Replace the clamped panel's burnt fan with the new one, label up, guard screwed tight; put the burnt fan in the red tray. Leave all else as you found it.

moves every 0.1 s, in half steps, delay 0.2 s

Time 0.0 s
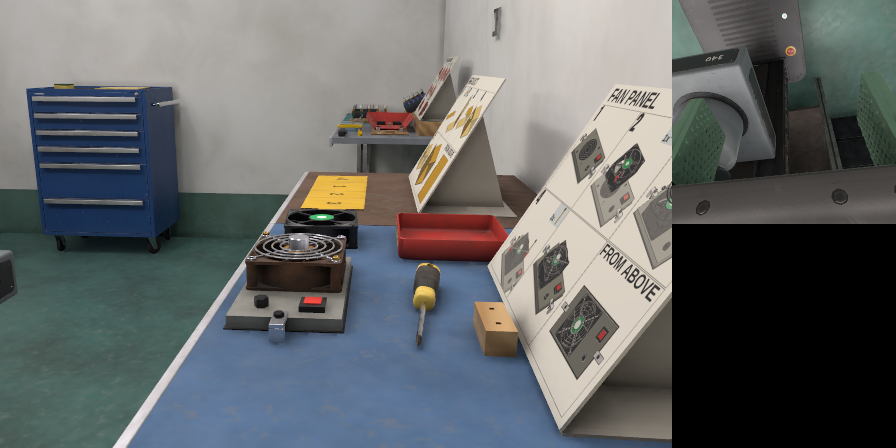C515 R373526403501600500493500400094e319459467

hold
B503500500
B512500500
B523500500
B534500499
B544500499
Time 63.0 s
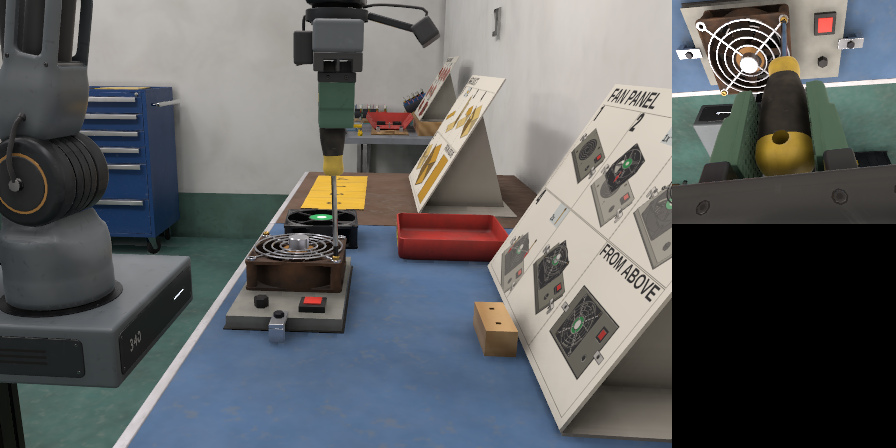C515 R501517430500600500510500401031e418459447

R498508501500446500500
R498508501500446500500
R502508499501446502500
R502508499501446502500
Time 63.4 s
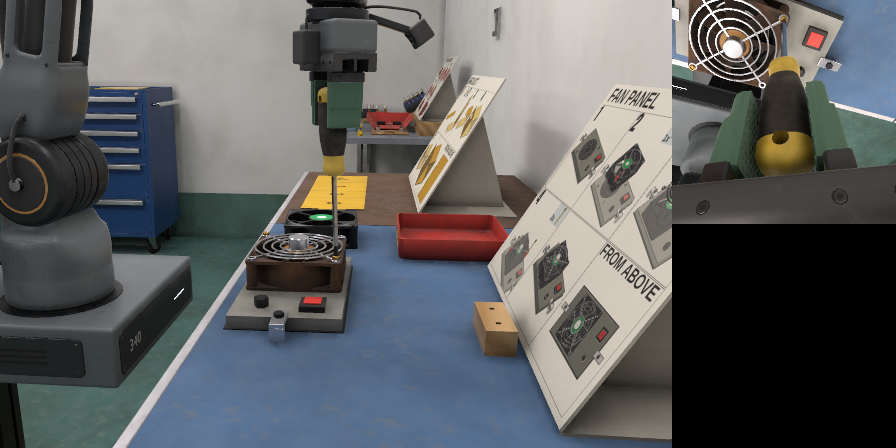C515 R501517430500600499548499413031e418459447

R502508499501446502500
R500508500500446500500
R500508500500444500500
R498508501500444500500
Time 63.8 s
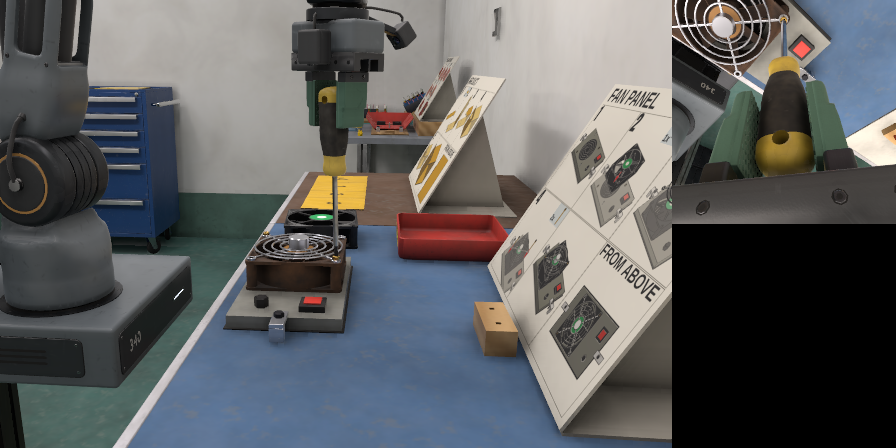C515 R501517431500600499578500438031e419459447

R502508499501446502500
R502508499501446502500
R502508499501446502500
R500508500500446500500
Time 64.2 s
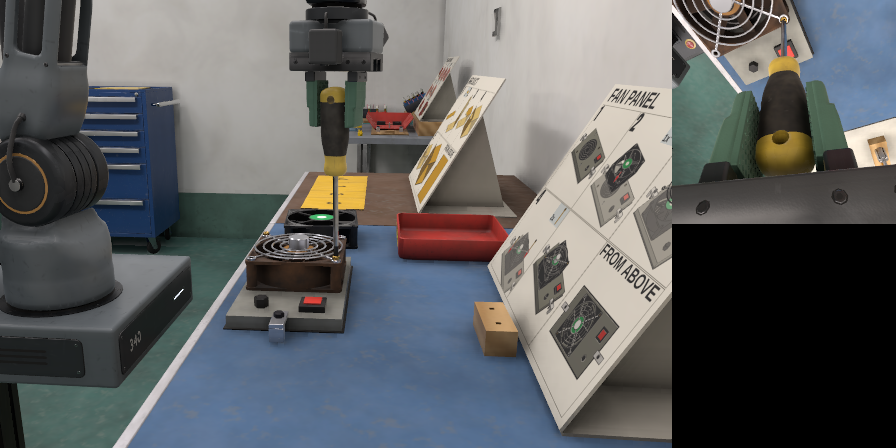C515 R501517431500600499597500474031e418459447

R498508501500444500500
R498508501500444500500
R502508499501446502500
R502508499501446502500
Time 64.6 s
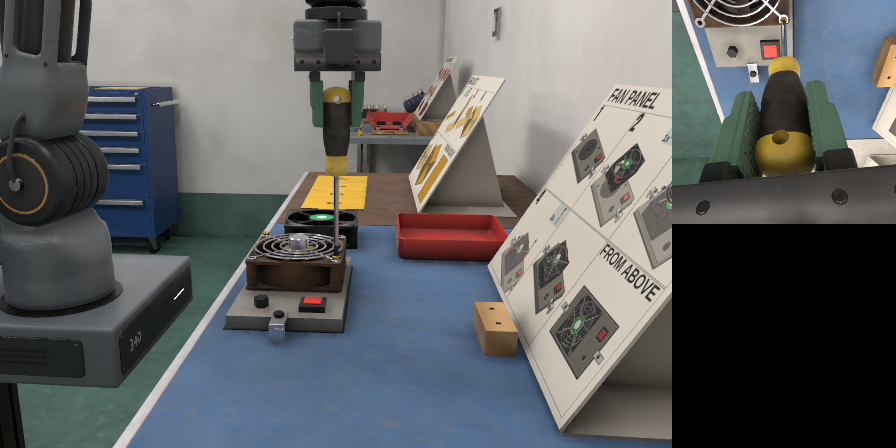C515 R501517431501600499599499514031e418459448

R498504501500454500500
R498498501
R502496499501498502500
R502496499501508502500
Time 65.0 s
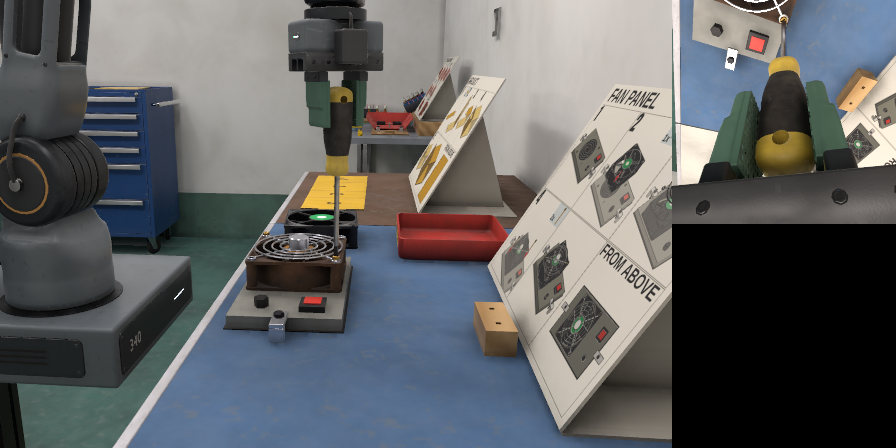C515 R501517431501600499588500547031e417459448

R500498500500508500500
R498496501
R500494500500502500500
R500494500
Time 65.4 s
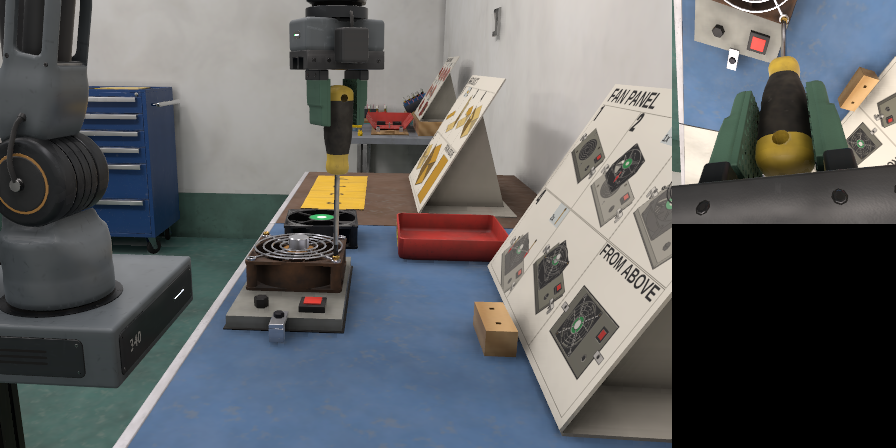C515 R501517431500600499590500543031e418459448

R500496500
hold
hold
hold
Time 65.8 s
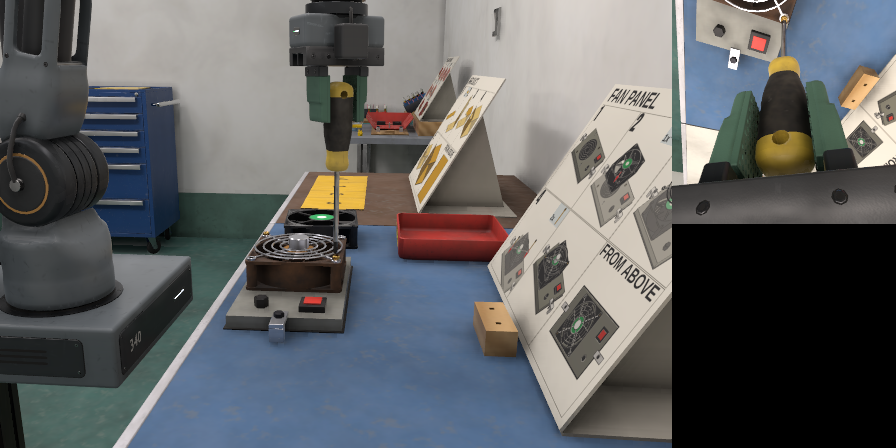C515 R501516431500600499590500543031e418459448

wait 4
R500500500500526500500
R500500500500560500500
R500500500500580500500
R500500500500586500500
R500500500500586500500
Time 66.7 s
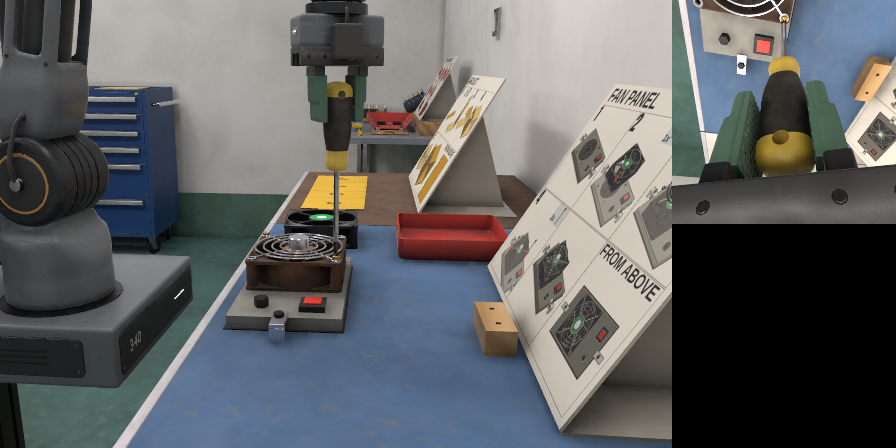C515 R501516431500600499597500523031e418459448

R500500500500584500500
R500498500500586500500
R500498500500586500500
R500500500500586500500
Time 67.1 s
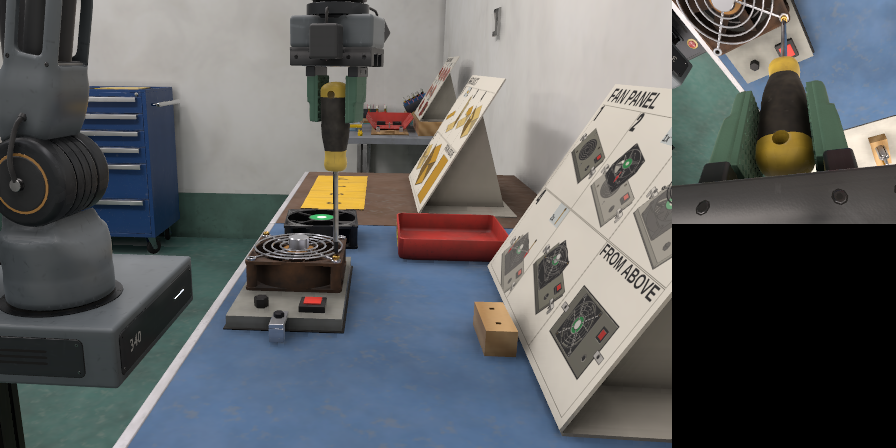C515 R501516431500600499592500461031e418459448

R500500500500586500500
R500500500500588500500
R500500500500586500500
R501500502500584500500
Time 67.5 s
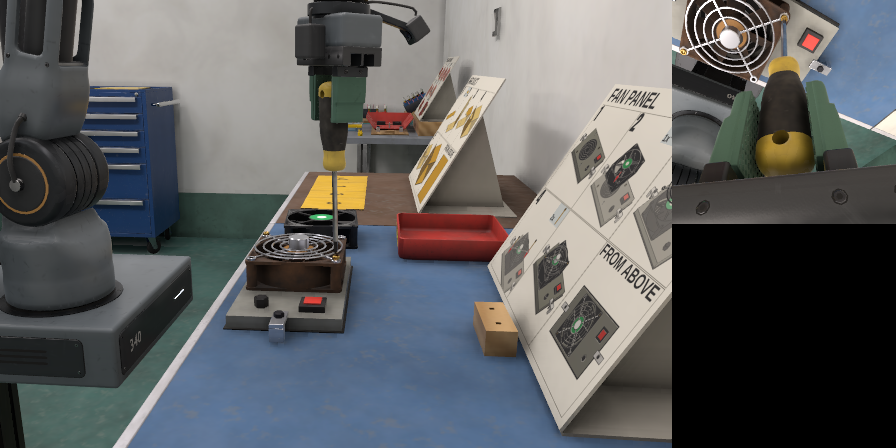C515 R501516431499600499550500413031e419459447

R501500502500586500500
R500498500500586500500
R500498500500586500500
R500500500500586500500
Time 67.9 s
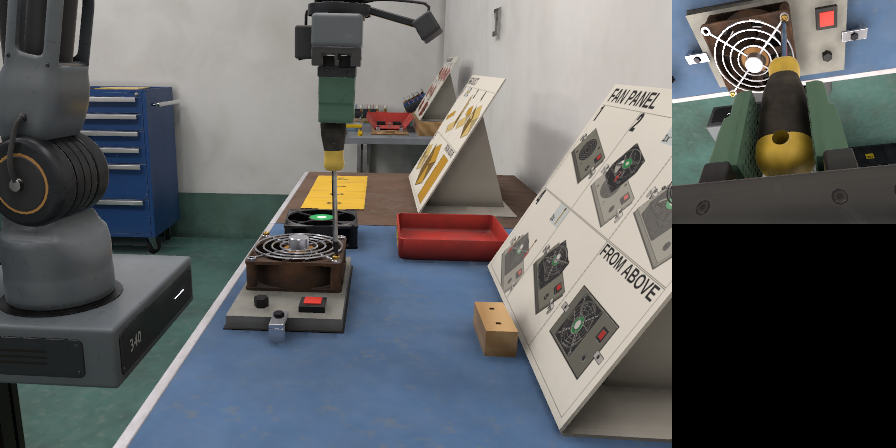C515 R501516431499600500488500401031e419459447

R500500500500586500500
R500500500500586500500
R498500501499586498500
R498500501499560498500
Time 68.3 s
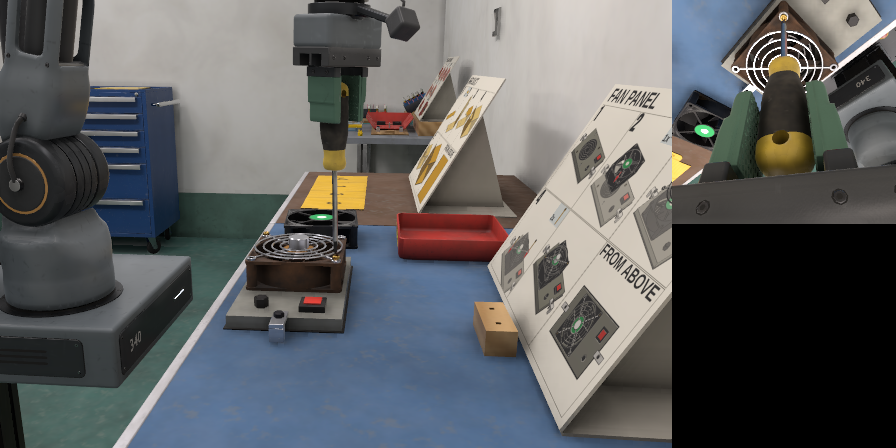C515 R501516430499600501431500427031e419459447

R500498500500526500500
hold
R500500500
R500500500500500500500
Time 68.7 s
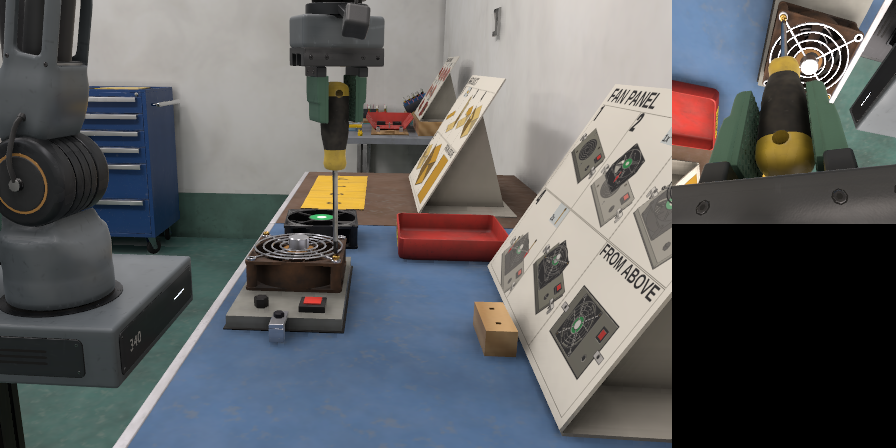C515 R501516430500600501407500463031e418459447

R500500500
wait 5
R501500497
hold
hold
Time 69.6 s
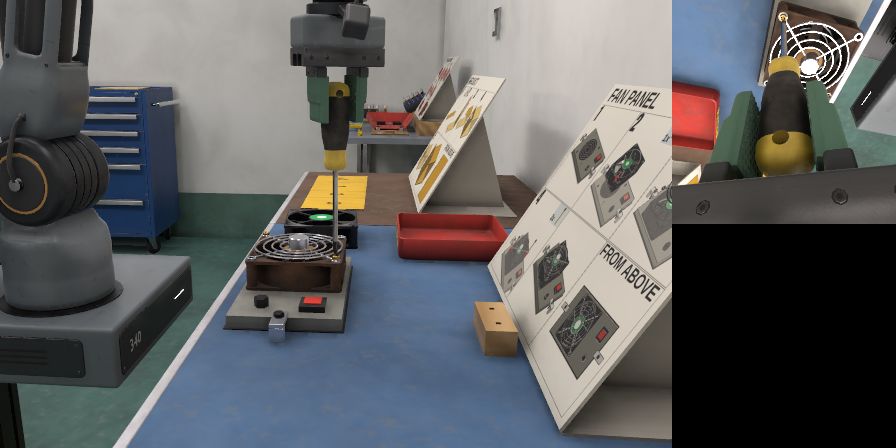C515 R501516430500600501407500463031e418459447

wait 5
R500502500
R500504500
R500504500
R500504500
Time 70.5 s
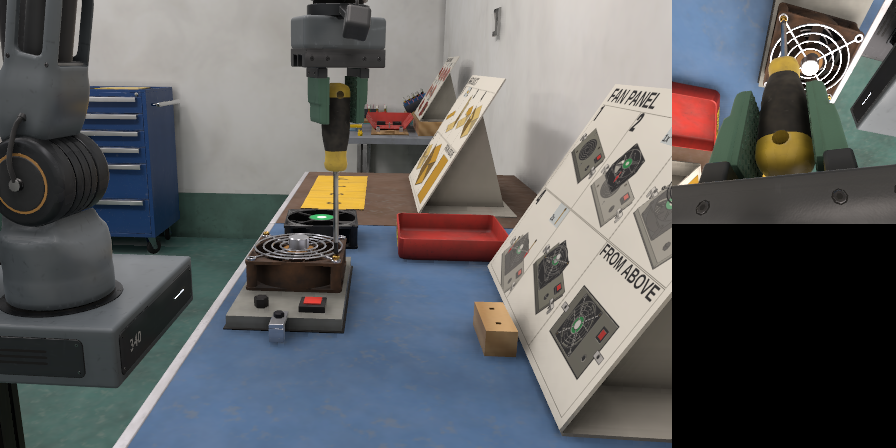C515 R501516430500600501407500463031e419459447

R500506500
R500506500
R500506500
hold
hold
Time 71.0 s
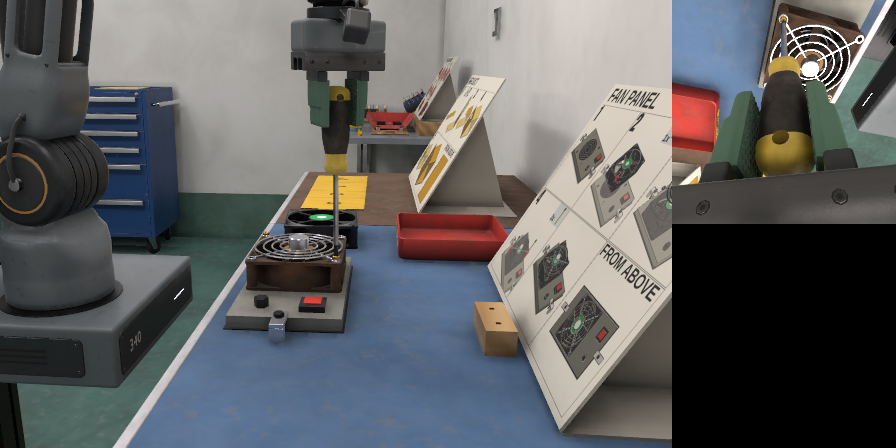C515 R501517430500600501407500463031e419459447

hold
R500504500
hold
R500506500
hold
R502508499
R500508500500494500500
R500508500500474500500
R500506500500456500500
R500508500500448500500
R500508500500446500500
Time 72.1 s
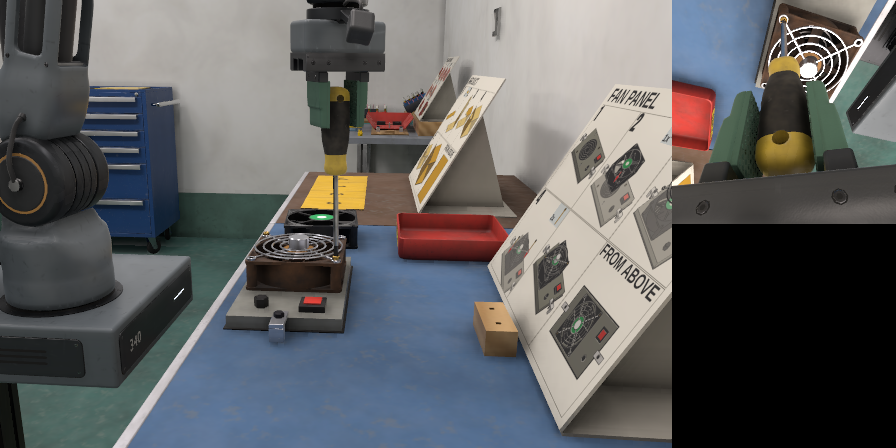C515 R501517430500600501410500456031e419459447

R500508500500444500500
R504508499501444502500
R504508499501446502500
R500508500500446500500
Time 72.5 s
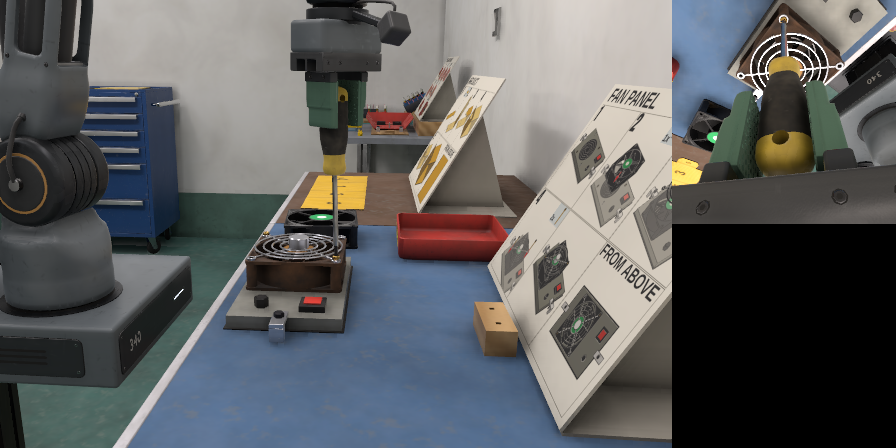C515 R501517430500600500434500425031e419459447

R498508501499446498500
R500508500500446500500
R500506500500444500500
R500508500500446500500
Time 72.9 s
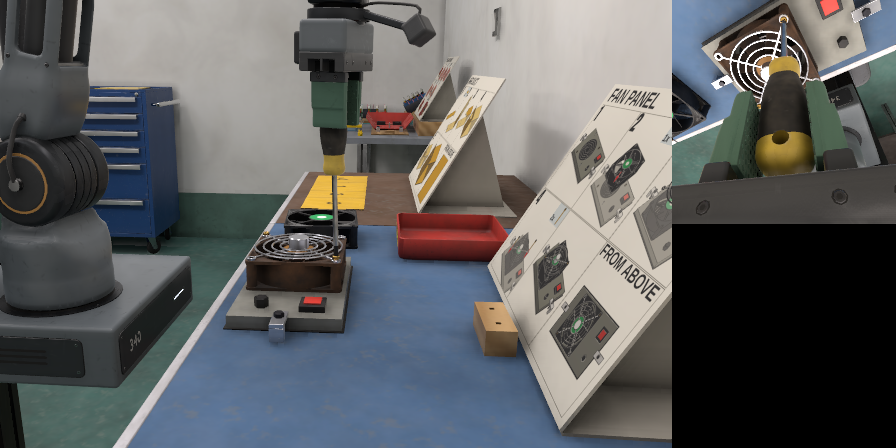C515 R501517430500600500468500405031e419459447

R500508500500446500500
R500508500500446500500
R500508500500444500500
R500508500500444500500
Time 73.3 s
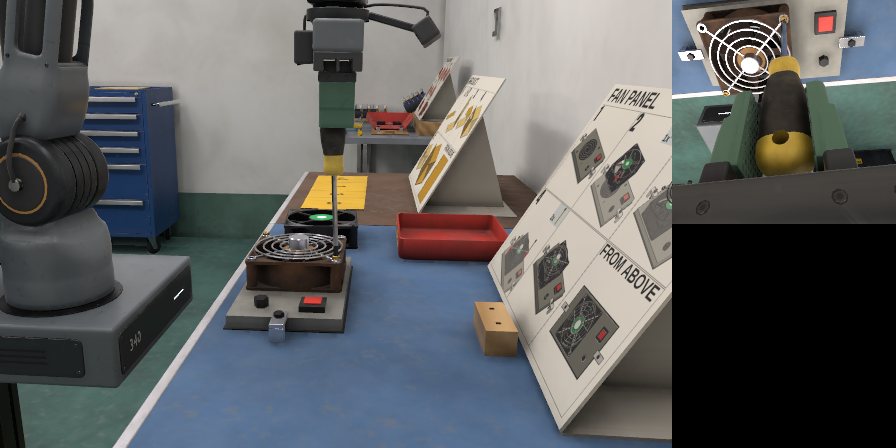C515 R501517430499600500508500400031e419459447

R504508499501444502500
R504508499501446502500
R500508500500446500500
R498508501499446498500
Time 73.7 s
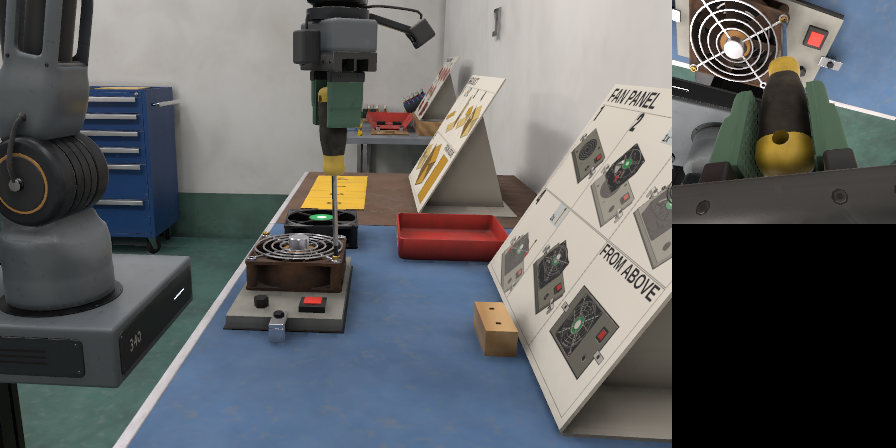C515 R501517430499600500547500412031e419459447

R500508500500446500500
R504508499501446502500
R500508500500446500500
R500508500500446500500
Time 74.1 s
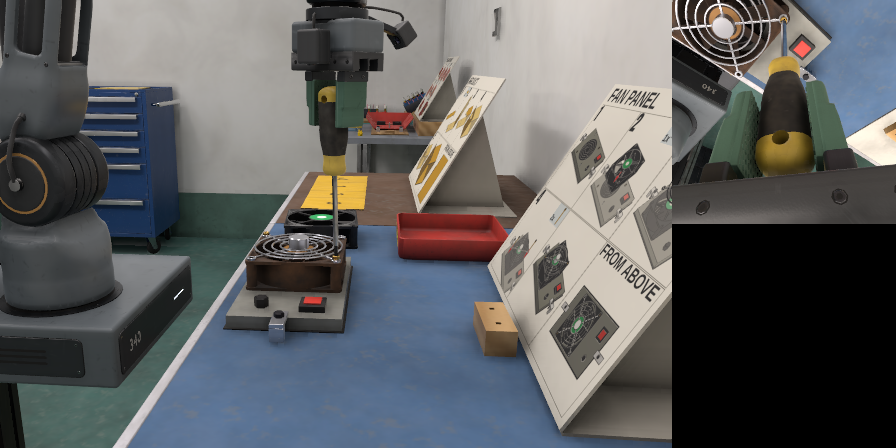C515 R501517431500600499577500437031e418459447

R500508500500446500500
R504508499501446502500
R500508500500446500500
R500508500500446500500
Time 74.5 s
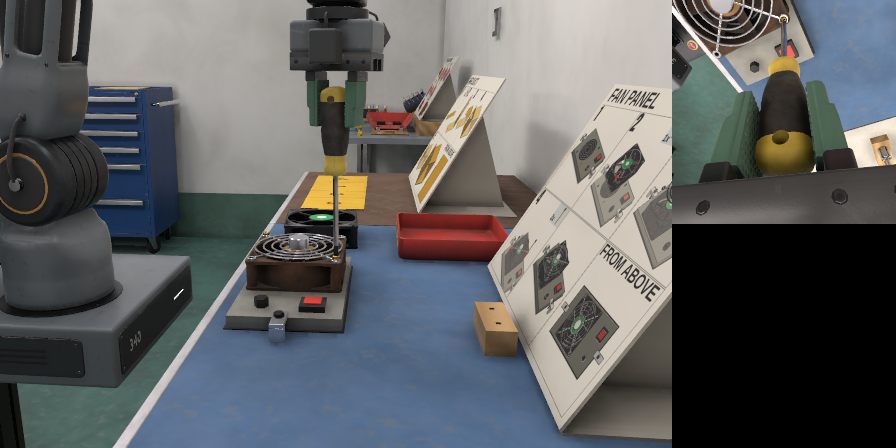C515 R501517431500600499596500472031e418459447

R500508500500444500500
R500508500500444500500
R500508500500446500500
R500504500500454500500
